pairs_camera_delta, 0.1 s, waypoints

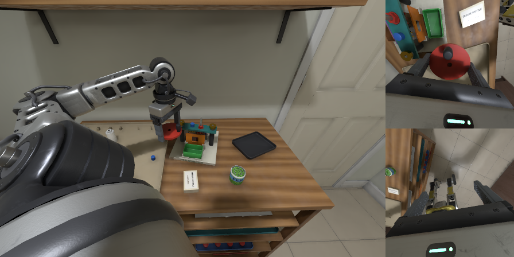R 365 127 46, 0 80 60, 60 48 -64, 110. L -83 8 528, 1 80 61, -49 53 -69, 87. Base. Head 53 37. Camera 494, 0 -80 -60

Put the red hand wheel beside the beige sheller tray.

R: position x=+0 y=+0 z=+0 | L: position x=-45 y=+54 z=-6 rotation rx=-0.2 ry=+0.1 rz=+0.2 grip=-10 | base forward=+0 left=+0 turn_left=+0.0 | head pan=-1.0 tilt=-0.2
